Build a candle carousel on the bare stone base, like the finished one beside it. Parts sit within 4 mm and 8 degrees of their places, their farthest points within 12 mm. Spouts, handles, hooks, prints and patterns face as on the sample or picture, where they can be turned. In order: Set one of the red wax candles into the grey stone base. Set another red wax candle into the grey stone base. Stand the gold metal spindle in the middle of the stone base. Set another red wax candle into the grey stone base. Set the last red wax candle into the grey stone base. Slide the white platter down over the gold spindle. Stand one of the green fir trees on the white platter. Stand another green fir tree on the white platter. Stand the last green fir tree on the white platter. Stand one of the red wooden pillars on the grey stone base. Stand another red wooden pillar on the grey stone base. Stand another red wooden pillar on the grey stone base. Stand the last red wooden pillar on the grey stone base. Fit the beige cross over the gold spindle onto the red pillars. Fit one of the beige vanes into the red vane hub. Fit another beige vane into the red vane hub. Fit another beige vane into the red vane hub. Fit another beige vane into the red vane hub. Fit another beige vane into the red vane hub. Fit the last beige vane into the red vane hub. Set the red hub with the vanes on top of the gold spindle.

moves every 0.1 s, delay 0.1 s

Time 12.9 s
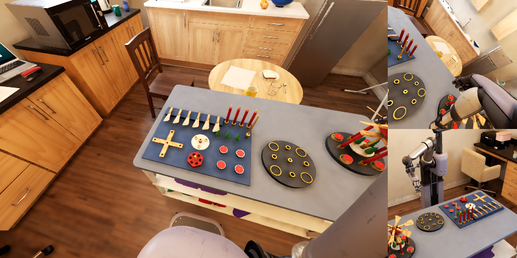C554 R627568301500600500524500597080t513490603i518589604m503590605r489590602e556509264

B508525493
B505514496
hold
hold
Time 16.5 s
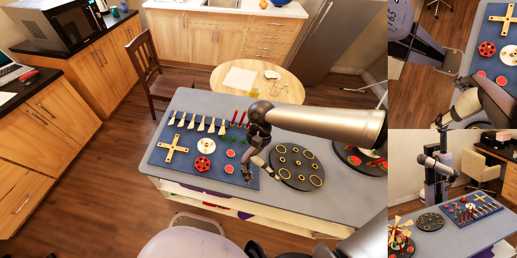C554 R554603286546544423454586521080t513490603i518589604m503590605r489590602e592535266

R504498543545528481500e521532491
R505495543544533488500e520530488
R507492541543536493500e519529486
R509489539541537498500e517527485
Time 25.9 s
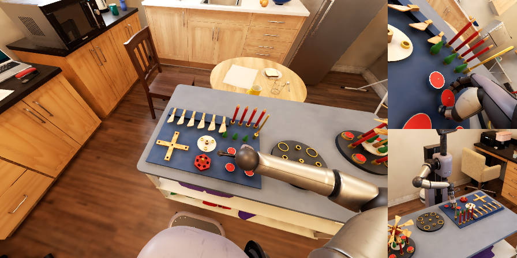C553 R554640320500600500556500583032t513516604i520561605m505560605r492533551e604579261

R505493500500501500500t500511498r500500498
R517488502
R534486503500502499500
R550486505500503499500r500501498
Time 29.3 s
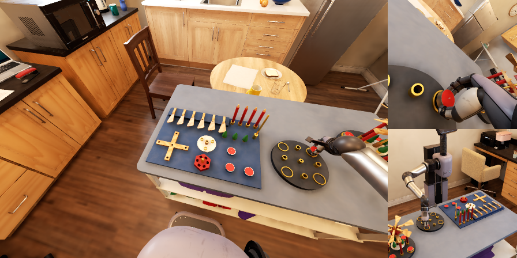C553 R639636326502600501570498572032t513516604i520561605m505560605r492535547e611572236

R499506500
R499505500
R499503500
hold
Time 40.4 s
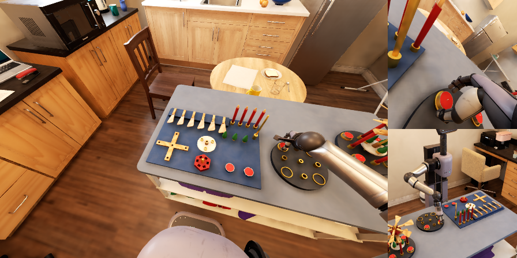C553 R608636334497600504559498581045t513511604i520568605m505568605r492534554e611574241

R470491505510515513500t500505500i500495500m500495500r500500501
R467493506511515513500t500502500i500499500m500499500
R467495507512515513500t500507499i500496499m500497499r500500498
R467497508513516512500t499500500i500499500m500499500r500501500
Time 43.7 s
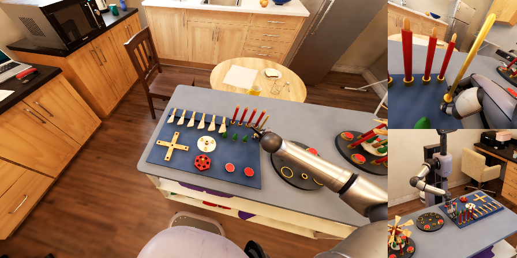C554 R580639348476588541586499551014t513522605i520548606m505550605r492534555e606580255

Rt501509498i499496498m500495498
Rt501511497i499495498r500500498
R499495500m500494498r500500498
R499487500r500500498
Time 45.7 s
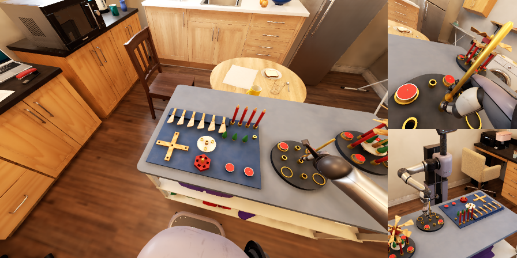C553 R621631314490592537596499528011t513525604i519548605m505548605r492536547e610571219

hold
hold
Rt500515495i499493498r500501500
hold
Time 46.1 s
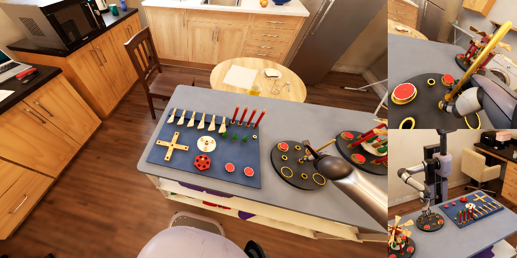C553 R621632314491592537596499527011t513525604i519548605m505548605r492536547e610571219

hold
hold
hold
hold
R499499501
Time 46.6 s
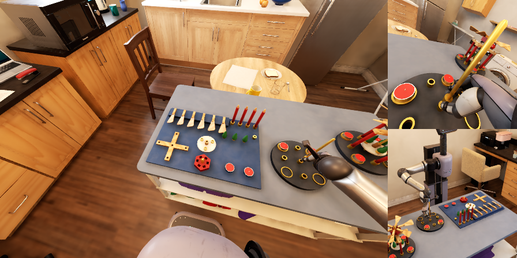C553 R621632314491592537596499527011t513525604i520548605m505549605r492537547e610571219

R499500502502500499500
R499502502
R499504501502500499500
R499505500
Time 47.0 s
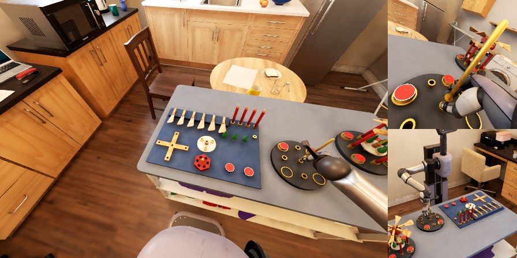C553 R621632315491592538596498527011t513525604i520548605m505549605r492537547e610571219

R499506500
R499507500
R499507500
R499507500
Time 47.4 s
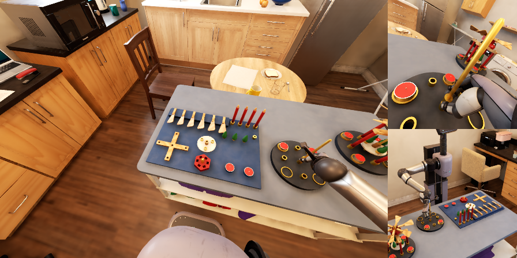C553 R621634315492592539596497527011t513525604i520548605m505548605r492537547e611571220

R499507500
R499506500t500516495i499494498m499491495
hold
hold
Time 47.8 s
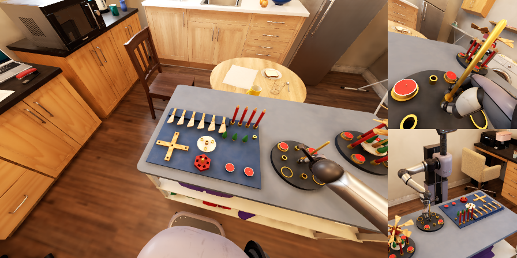C553 R621637315492592539596497527011t512525604i520548605m505548605r492537547e611572220

hold
R499501500
R499503500
R499506500
hold
R500499500
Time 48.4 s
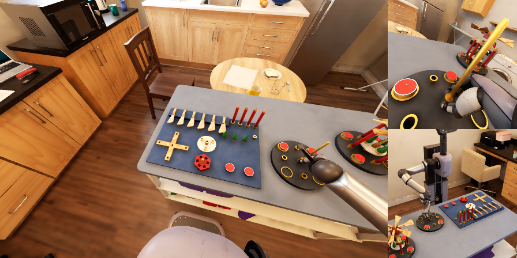C553 R621637315492592539596497527010t512525604i520548605m504548605r492537547e611572221

hold
hold
hold
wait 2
Rt499513496i499495498m500493497
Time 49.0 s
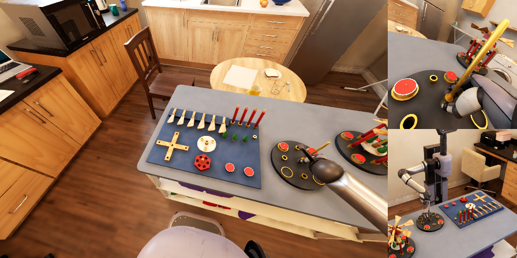C553 R621637315492592539596497527010t512525604i520548605m504548605r492537547e611572220

Rt499505499i500498500m500497499
Rt500499500i500501500m500501500
R499499500t500498500i500502500m500502500
Rt500497500i500503500m500503500
Rt500497500i500504500m500503500
Ri500503500
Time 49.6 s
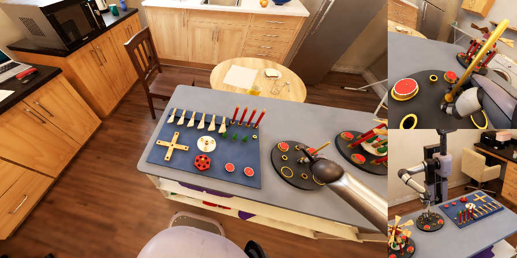C553 R621637314492592539596497527016t512522604i520551606m504551605r492537547e611572220

Rt500501500i500505500m500504500r500498503
R501498495t500496500i500509500m501509500r500499504
R504496486r500499504
R502494479499500500500t500494500i500508500m501508500r500499505
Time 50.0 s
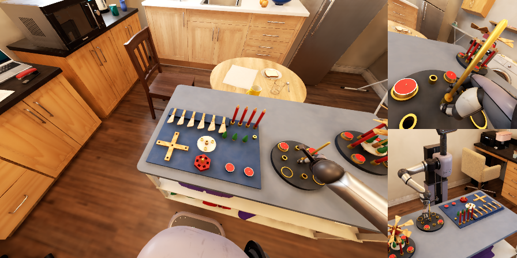C553 R621637314492592539596497527025t512520604i520558606m504558605r492535550e611571220

R494493478498499499500t500488500i500512500m501512500
R479491480495498499500r500499503
R462489482492496498500
R448489486490495497500m500503500r500500501
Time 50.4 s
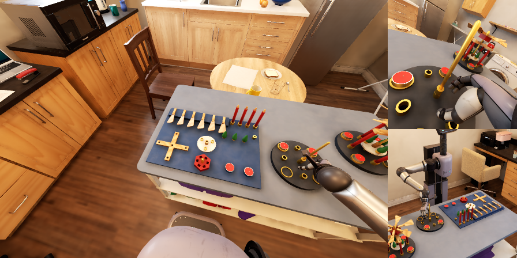C553 R618634307492593536596497528048t512509604i520570606m505570605r492534554e609570214

R440491492488495497500
R436494499488495497500
R434497505487495497500
R433499506487495496500
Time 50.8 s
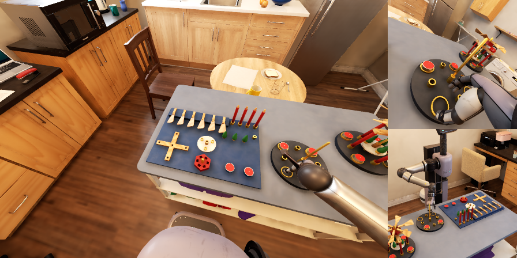C553 R599632304493597523594498534051t512507604i520571606m505571605r492534555e610571217

R433499506488494496500
R434499503488494496500e495510567
R435498499488495496500
R441498496489496496500
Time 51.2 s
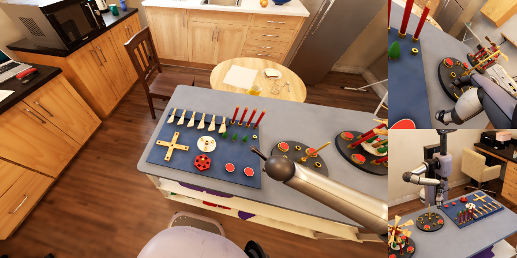C553 R577632305497600509592499540052t512507604i520571606m505571605r492534555e611573237

R452499495492497497500
R467499496
R482500497498499499500
hold
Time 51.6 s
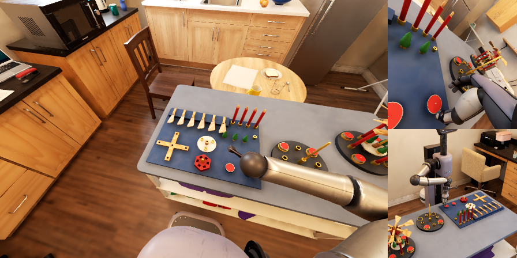C554 R562631303500600500590500543052t512507604i520571606m505571605r492534555e607576256

hold
hold
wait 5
R499510501e499498503
R499521502t500505500i500497500m500496500e498498506
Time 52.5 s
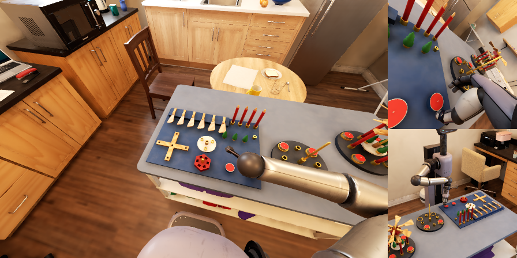C553 R562632303500600500590500543052t512507604i520571606m505571605r492534555e606576258

R499527502t500506500i500496500m500495500e497501507
R499526501i500495500
R499517500t500505500i500495500m500495500
Rt500504500i500495500m500495500
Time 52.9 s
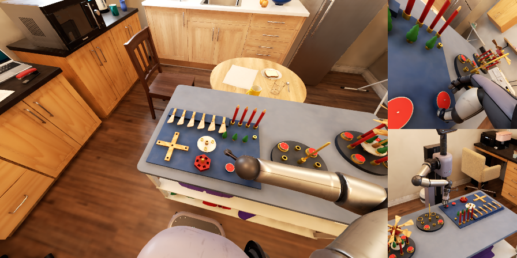C554 R562639304500600500590500543043t512512604i520567606m505567605r492534555e605576260

R499502500t500504500i500494500m500495500
Rt500504500i500494500m500495500
Rt500499500i500494500m500495500
Rt500502500i499498500m500499500
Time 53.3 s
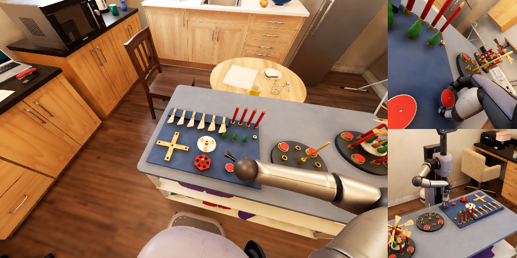C553 R562642304500600500590500543034t512515604i520562606m505562605r492534555e604577260

Rt501507499i499497499m500499499r500500499
Rt501513498i499496499m500498499r500500497
Rt501513498m500497499
Rt501513498i499493499m500495499
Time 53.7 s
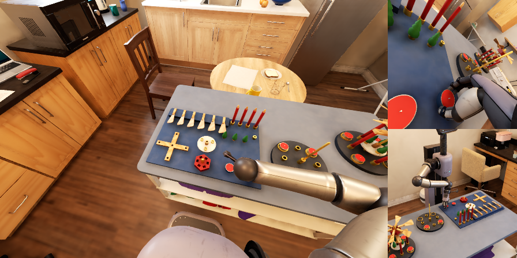C553 R562642304500600500590500543033t512515604i520561606m505561605r492534554e605577260

Rt501512498m500494499r500500498
Ri499492498r500500498
Rr500500498
hold
R501497500r500500498
R505493500
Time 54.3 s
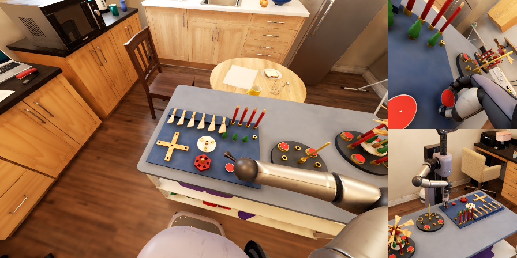C553 R562642304500600500590500543032t512516604i520560605m505561605r492534550e604577260

R517489500501502500500
R534487500501504500500r500501498
R551488500500506500500
R561489500500508500500
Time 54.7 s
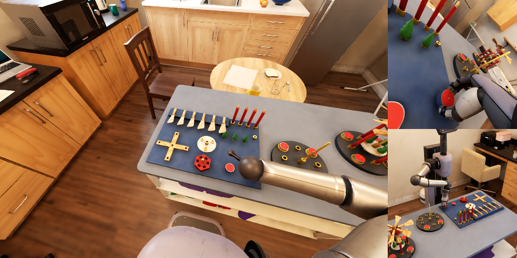C554 R567639304500600500591500542032t512516604i520560605m505561605r492534548e607575255

R566490500500508500500
R567491499500509500500r500501499
R562495499500508499500
R552501499500506499500
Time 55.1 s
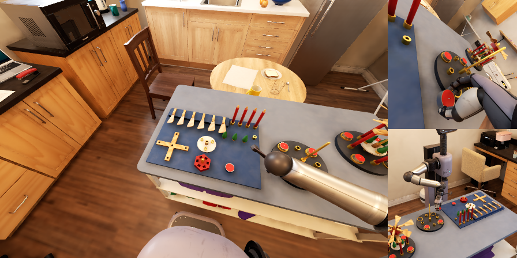C553 R588636304500600500594500533032t512516604i520560605m505561605r492535547e611571239

R536505499500504499500
R519504500
hold
hold
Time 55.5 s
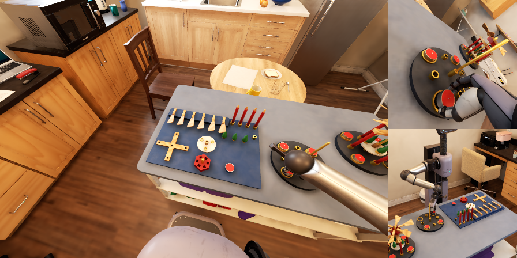C553 R602636303500600500596500528032t512516604i520560605m505561605r492536546e611571231

R499500500
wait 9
R499499501
hold
Ri500494499
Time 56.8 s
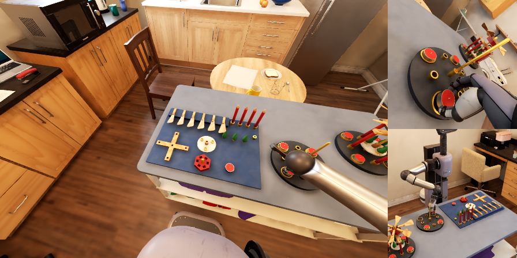C553 R602637304500600500596500528032t512516604i520560605m505561605r492536546e612571231

hold
hold
R498500500
R498500500499500499500
R497502500
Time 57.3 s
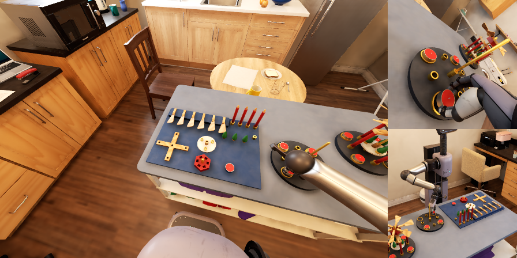C553 R602637304500600500596500528032t512516604i521560606m506561605r492536546e612571232

R498504500
R499506500499500500500
R499507500
R499506500
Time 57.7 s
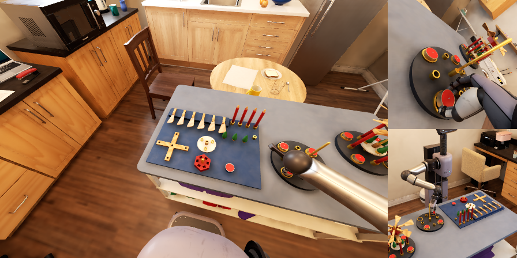C553 R602638304501600499596499528032t512516604i521560606m506561605r492536546e612571233

R499505500
hold
R500503500
hold
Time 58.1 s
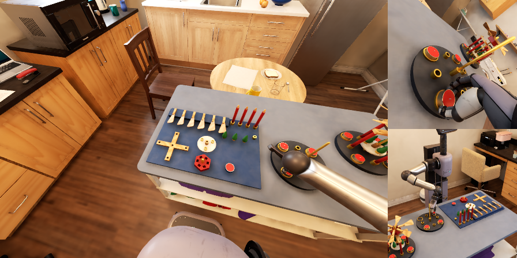C553 R602639304501600499596499528032t512516604i521560605m505561605r492536546e612571234

R500502500
hold
R500500500
R500497500
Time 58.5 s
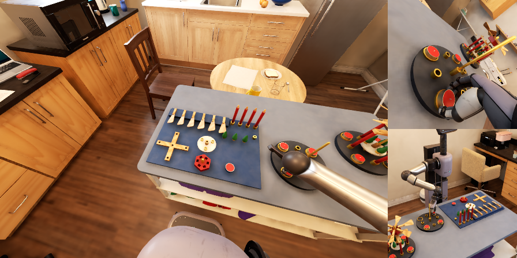C553 R602639304501600499596499528032t512516604i521560605m505560605r492536546e612571234

R500496500
hold
R499497500
hold
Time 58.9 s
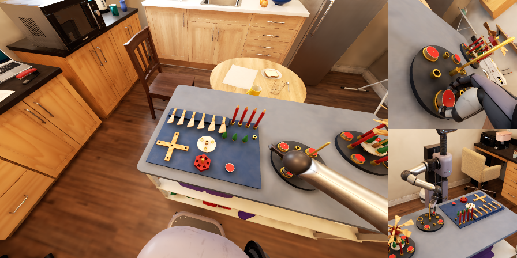C553 R602638304501600499596500528032t512516604i521560605m505561605r492536546e611571233

hold
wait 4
R500499501498500500500
R500500501493500500500
R500500502488500500500e499502514
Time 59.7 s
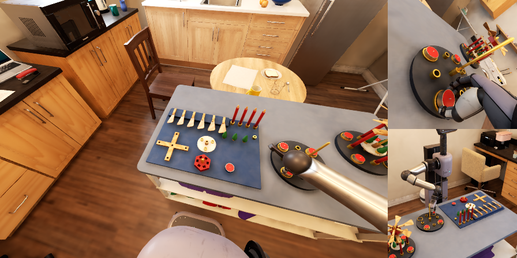C553 R602638304501600498596500528032t512516604i521560605m505561605r492536546e611571233

R500502501489500501500
R499504501
R499506500
R499506499499500500500
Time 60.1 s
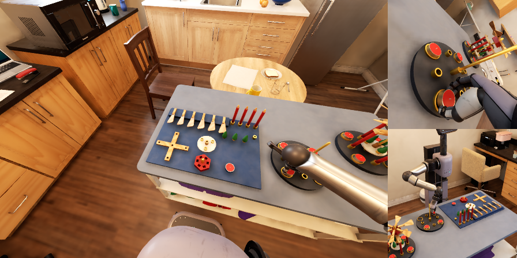C553 R602638304500599487596504527032t512516604i521560605m505561605r492536546e611571237

hold
R500500501500500500500
R500499500
Rt502513498m500495498
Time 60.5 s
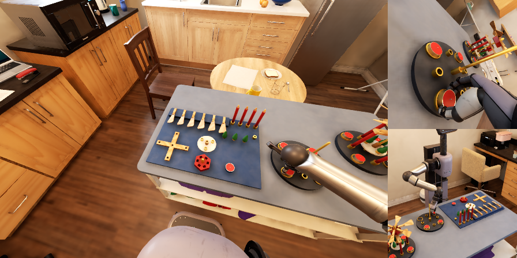C553 R602639304500599487596503527032t512515604i521560605m505560605r492536546e611572238

hold
R499500500
hold
hold
R499498500
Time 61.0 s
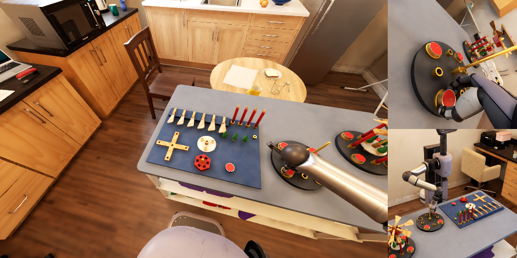C553 R602639304500599487596504527032t513515605i521560605m505560605r492536546e611572237

R499496500
R499495500
hold
hold
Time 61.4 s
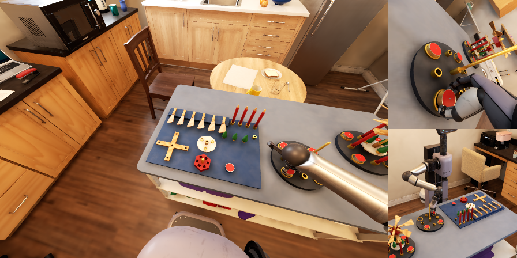C553 R602638304500599487596504527032t513516605i521560606m505561605r492536546e611571237

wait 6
R500499499500500501500
R501499499500500505500
R501500498500500508500
R501502498500500507500
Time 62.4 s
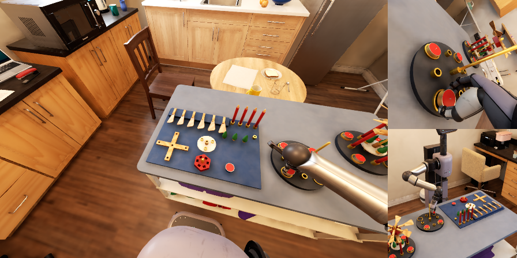C553 R602638303498599487596505527032t513516605i521560606m505561605r492536546e611571236

R500504499
R500506500
R499506500
R499505500
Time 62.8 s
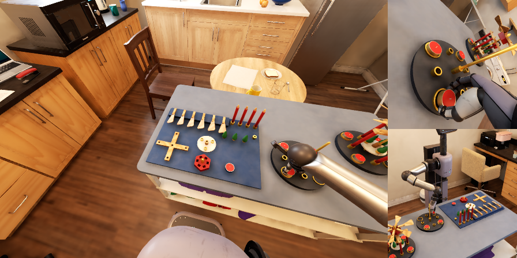C553 R603639303492599487596511528032t513516605i521560605m505560605r492536546e611571235

R499499500
hold
hold
R499500500
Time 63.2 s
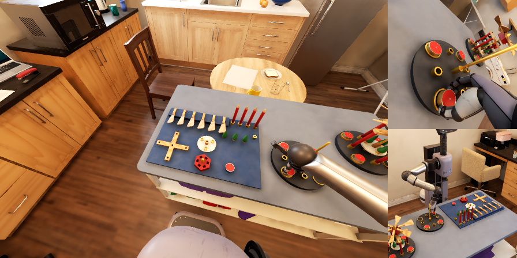C553 R603639303493599487596511528032t513515605i521560605m505560604r492536546e611571235

hold
hold
R499498500
R499496500
R499495500
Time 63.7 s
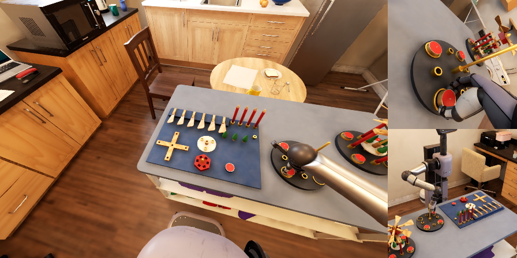C553 R603638303492599487596511527032t513516605i521560605m505561604r492536546e611571235

hold
hold
R499499500
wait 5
R499500500501500501500
R497500499502500503500
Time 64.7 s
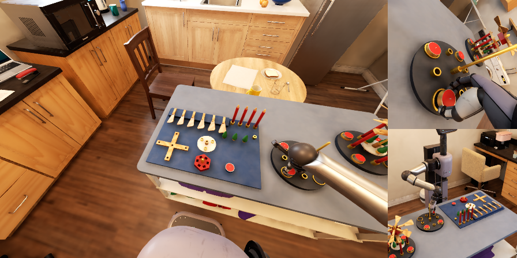C553 R603638303492599487596511527032t513516605i521560605m505561605r492536546e611571234

R497501499502500504500
R497503499t500513497i498493499m500495499
R498505500501500501500
R499507500
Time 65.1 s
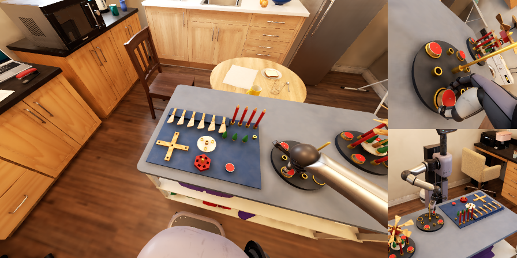C553 R602638303489599489595514528032t513516605i521560606m505561605r492536546e611571233

R499507499
R499499500
R499499499
hold
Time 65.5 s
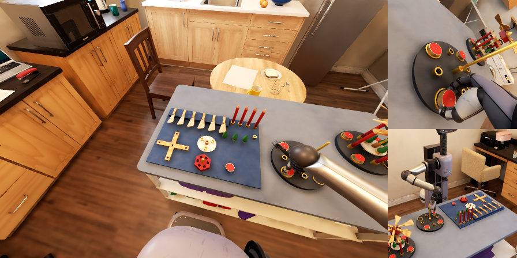C553 R602638304490599490595513528032t512515604i520560605m505561605r492536546e612571233

hold
hold
hold
R499498500
R499496500
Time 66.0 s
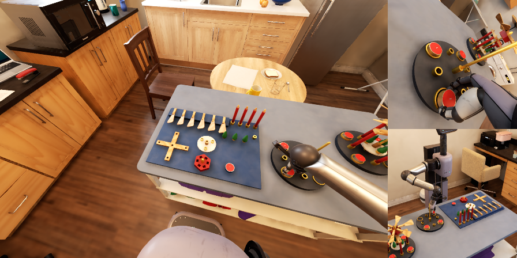C553 R602638303489599490595514528032t512516604i520560606m505561605r492536546e612571233

hold
hold
R499498500
hold
hold
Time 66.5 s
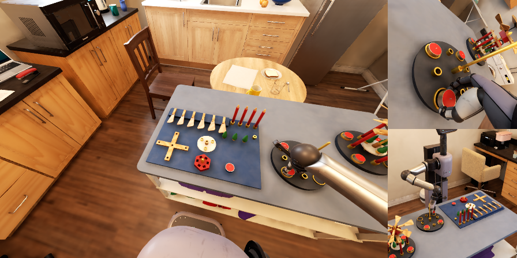C553 R602637303489599489595514528032t512516604i520560606m505561605r492536546e612571233

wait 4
R500500501500500499500
R500500502500500497500
R500502503
R500504502
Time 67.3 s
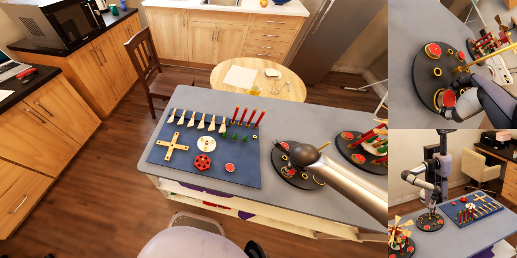C553 R602637303491599489595512528032t512516604i520560606m505561605r492536546e611571233

R500506501501500499500
R499507500
R499506500
hold
